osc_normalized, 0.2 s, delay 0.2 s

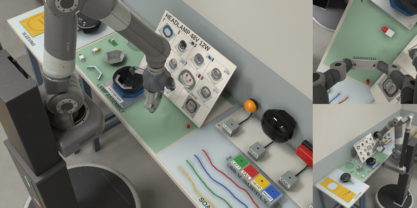R 373 -115 118, 0 -1 -100, 91 42 0, 48, tips 0 -38 176, 30 95 176, 0 34 178, -30 95 176. Camera -305 -864 1322, 43 47 -77, 75 -66 1

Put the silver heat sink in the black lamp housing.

[0.046, 0.296, -0.004, 0.005, -0.006, 0.360, 0.56, 0.000, 0.000, 0.000, 0.000, 0.000, 0.000, 0.000, 0.000, 0.000, 0.000, 0.000, 0.000]
